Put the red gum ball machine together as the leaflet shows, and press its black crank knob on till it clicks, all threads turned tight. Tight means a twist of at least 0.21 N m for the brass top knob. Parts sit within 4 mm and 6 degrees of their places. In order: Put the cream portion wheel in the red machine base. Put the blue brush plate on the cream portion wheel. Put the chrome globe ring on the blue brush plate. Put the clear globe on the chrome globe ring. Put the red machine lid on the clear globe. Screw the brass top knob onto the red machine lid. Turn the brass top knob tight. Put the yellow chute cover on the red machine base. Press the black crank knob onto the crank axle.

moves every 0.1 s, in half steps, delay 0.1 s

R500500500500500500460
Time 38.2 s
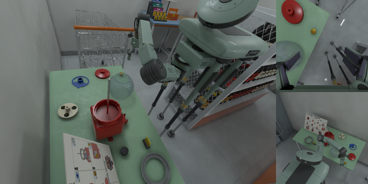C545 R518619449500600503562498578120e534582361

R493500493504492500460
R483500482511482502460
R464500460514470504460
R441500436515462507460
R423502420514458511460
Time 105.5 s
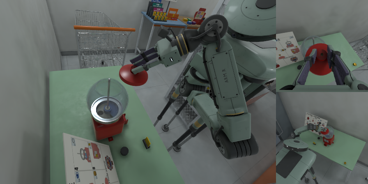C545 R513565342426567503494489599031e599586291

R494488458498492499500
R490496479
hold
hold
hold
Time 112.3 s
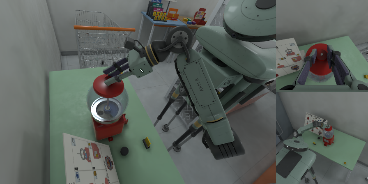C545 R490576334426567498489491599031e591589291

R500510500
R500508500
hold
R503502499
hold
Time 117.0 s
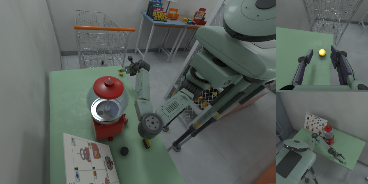C545 R502648443457566562582500557055e538621316

hold
hold
R494516506500500500494
R490532515
R488542519502502501500
R490542520
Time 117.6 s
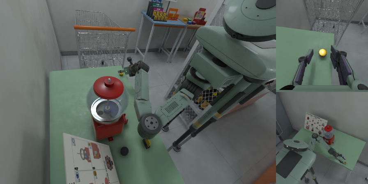C545 R501651444457566562582500557051e537623317

R490534515
R494524510
R497514505
hold
hold
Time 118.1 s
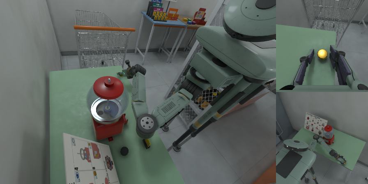C545 R499659447457565563582500557049e536629319

hold
R500500500500500500474
hold
hold
hold
hold
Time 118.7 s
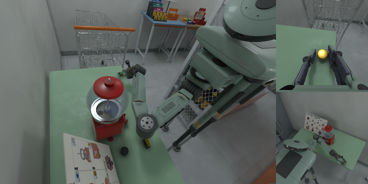C545 R499659447457565563582500557033e536629320

hold
hold
hold
hold
hold
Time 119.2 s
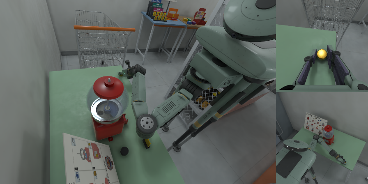C545 R499659447457565563582500557031e536629320

R499474494500494500500
R499448487500488500500
R495426466500480500500
R493418441502474501500e517450473
R489414420502472501500
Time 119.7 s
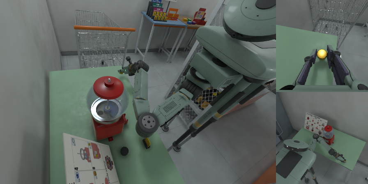C545 R498648443451565558576500565031e536625319

R488418411501472503500
R487422409501472503500
R488424407502472501500
R488424407502472501500
R486424406502472501500
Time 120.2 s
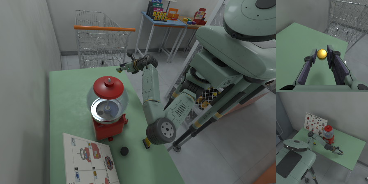C545 R496628420437564545558500581031e547613307

R489426405501472503500
R489426405501470503500
R489422405501468503500
R489422405500468500500
R490424408500468500500
